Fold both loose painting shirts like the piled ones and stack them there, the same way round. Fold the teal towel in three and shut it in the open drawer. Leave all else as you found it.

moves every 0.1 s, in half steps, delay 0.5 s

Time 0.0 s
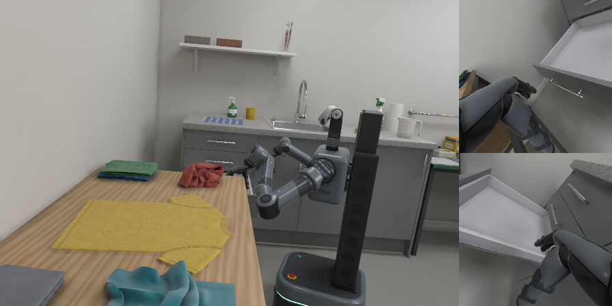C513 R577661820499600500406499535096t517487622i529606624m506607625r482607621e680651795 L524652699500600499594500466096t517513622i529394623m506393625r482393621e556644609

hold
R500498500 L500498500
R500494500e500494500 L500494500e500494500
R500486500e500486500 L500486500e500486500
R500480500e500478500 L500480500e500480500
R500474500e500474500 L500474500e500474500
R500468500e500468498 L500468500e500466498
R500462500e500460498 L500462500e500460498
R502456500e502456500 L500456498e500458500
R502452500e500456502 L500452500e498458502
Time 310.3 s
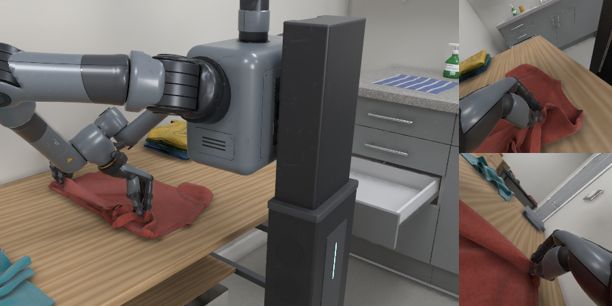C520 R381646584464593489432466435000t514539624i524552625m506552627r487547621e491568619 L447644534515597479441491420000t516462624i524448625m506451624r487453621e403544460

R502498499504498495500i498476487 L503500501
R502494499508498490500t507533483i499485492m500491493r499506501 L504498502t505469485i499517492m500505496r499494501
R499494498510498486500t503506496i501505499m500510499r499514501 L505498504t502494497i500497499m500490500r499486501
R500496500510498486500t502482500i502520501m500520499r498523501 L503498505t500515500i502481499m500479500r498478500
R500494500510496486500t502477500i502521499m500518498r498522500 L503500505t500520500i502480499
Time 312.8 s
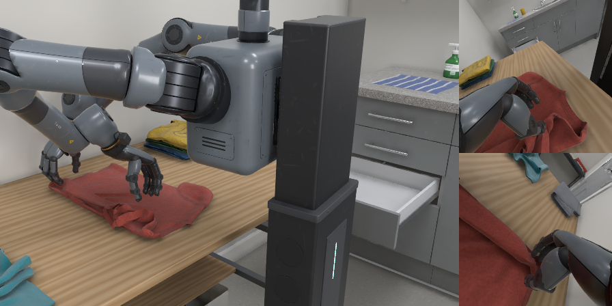C520 R385643586508596526437525426040t517518624i526575624m506575624r485575621e469544594 L448632537515597479441491420036t517479623i526427624m506427624r485427621e404537460

R525498529e521498534 L468490480
R527500528e520500532 L466492477
R527498528e523500533 L465494475
R528486525493504504500e539496546 L465496475
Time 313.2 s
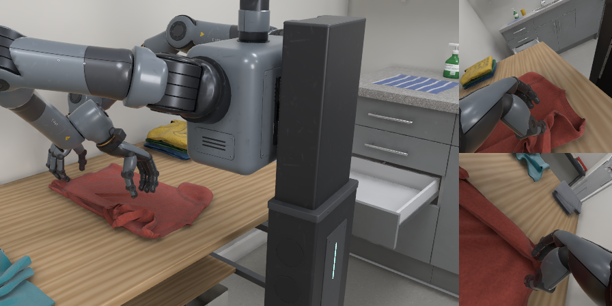C520 R389643591509596526437526426040t517518624i526575624m506575624r485575621e471543599 L445630535515597479441491420036t517479623i526427624m506427624r485427621e404536457

R529470524485508510500e550484553 L463496476
R533454522483510511500e557474552 L467498478
R536444520482510509500e562470548 L471498481499500503500
R538448519485508507500 L472500482498500504500
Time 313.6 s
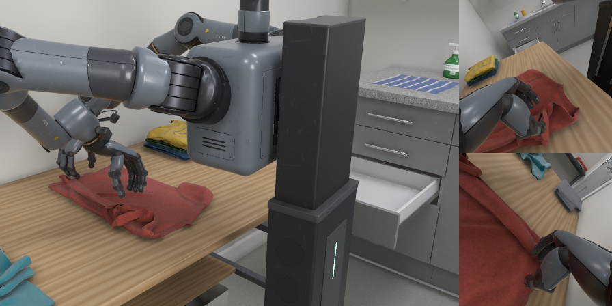C520 R394643597508596526437526426040t517518624i526575624m506575624r485575621e476542606 L439628531515597479441492420036t517479623i526427624m506427624r485427621e407536450

R542454518489508505500 L472500482499500506500
R547462515491506501500 L475502483499502506500
R552462512493504500500 L475502483499502506500
R558466508494504502500 L476502485498500504500
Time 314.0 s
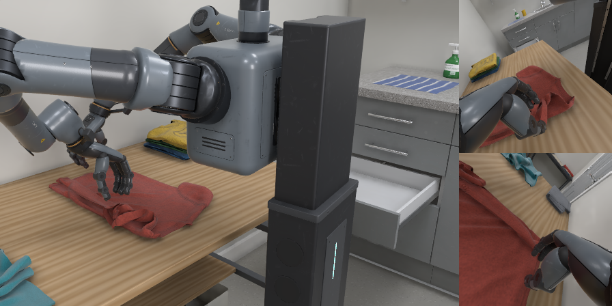C520 R401635602503599517432514428040t517518624i526575624m506575624r485575621e486538617 L431627525515597479441492420036t517479623i526427624m506427624r485427621e409535444

R561468506494504502500 L476502485498500504500
R563470505494504499500 L477502486499500506500
R566472503494504499500 L478504488
R565474501494504499500e572490513 L480504487498500504500
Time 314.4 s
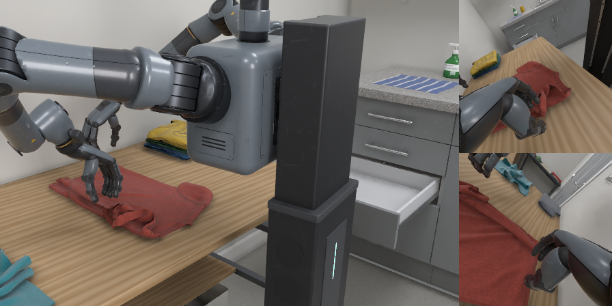C520 R410626605501600509428507431040t517518624i526575624m506575624r485575621e499532625 L425627521511597478441489420036t517479623i526427624m506427624r485427621e411534441

R564476500494502499500e575500514 L480504487
R562480501496502500500e572500509 L481504488499502503500
R559482500496502500500e570504505 L484504489500500504500
R557484500e569508504 L485504491500500504500
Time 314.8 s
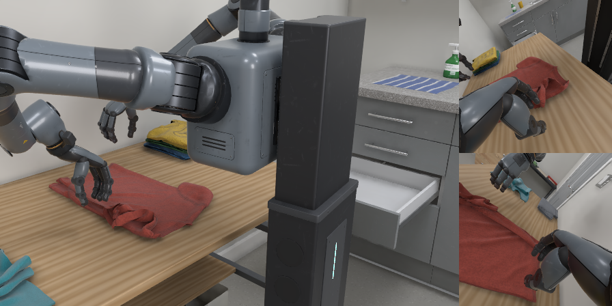C520 R423619607500600505426503433040t517518624i526575624m506575624r485575621e513525629 L420628518508597477442486420036t517479623i526427624m506427624r485427621e412534439

R551484498497502499500 L486504492499500503500
R531492500
hold
hold
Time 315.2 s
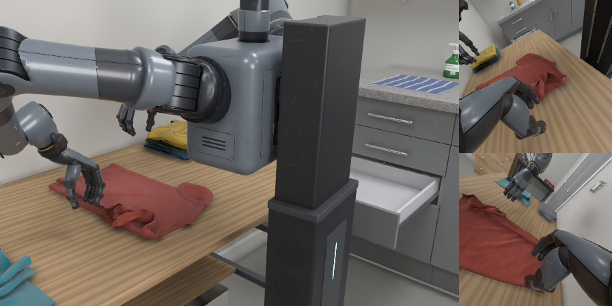C520 R437613607499600502424501435040t517518624i526575624m506575624r485575621e529524632 L416629515506597476441484421036t517479623i526427624m506427624r485427621e413534438

R497500499499500498500
Lt500498500i500502500m500502500r500502500
L506502501505500497500t500496500i500501500m500501500r500503500
L508506502512500492500t501485497i499507499m500504499
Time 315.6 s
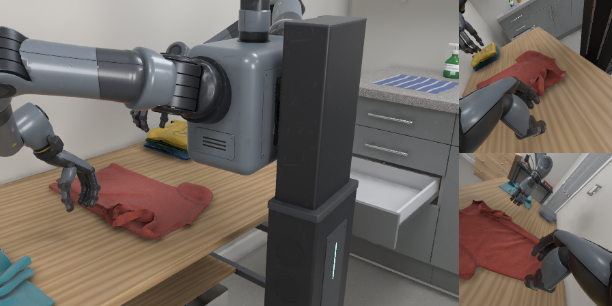C520 R446611607499600500423499436040t517518624i526575624m506575624r485575621e541525632 L413629514504597476442483420036t517479623i526427624m506427624r485427621e413534437

L509510504517502489500t500500501i500500501m500500501
R500500500 L509510504519502488500t501491498i500505499m500504499
L512512504520500487500t500506501i500499500m500500501
L515512505524500485500
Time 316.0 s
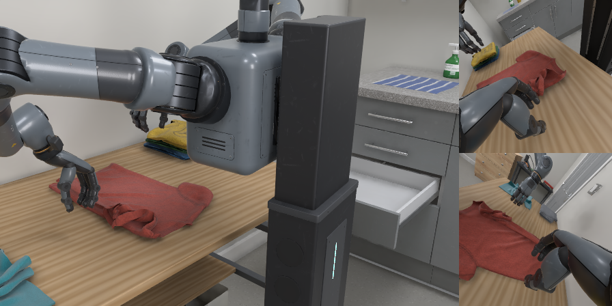C520 R446611607500600500423500436040t517518624i526575624m506575624r485575621e541525632 L413629514504597477442483420034t517478623i526428624m506428624r485428621e413534437

L516514506525500484500i500498501m500499500
L516514506525500484500
L516516506525500484500
L514516508525500484500
